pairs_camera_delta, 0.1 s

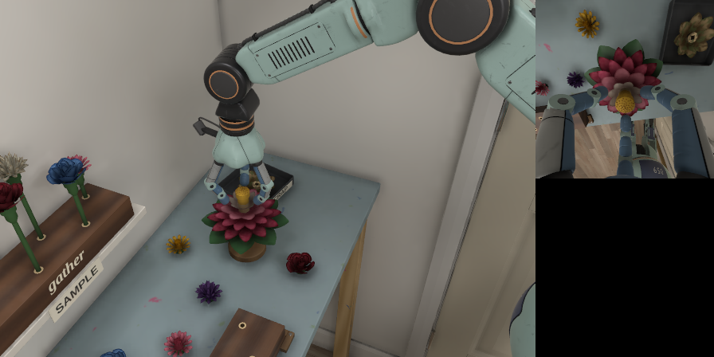R -48 25 950, 3 76 65, 90 -30 31, 52, tips 0 -35 146, 30 16 147, -28 18 146. Base. Camera 790, -3 -76 -65

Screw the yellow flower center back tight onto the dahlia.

position x=+0 y=-18 z=-16 grip=+18 thumb thumb_x=+0 thumb_y=-8 thumb_z=+0 index index_x=+8 index_y=+5 index_z=+0 middle middle_x=-9 middle_y=+4 middle_z=+0
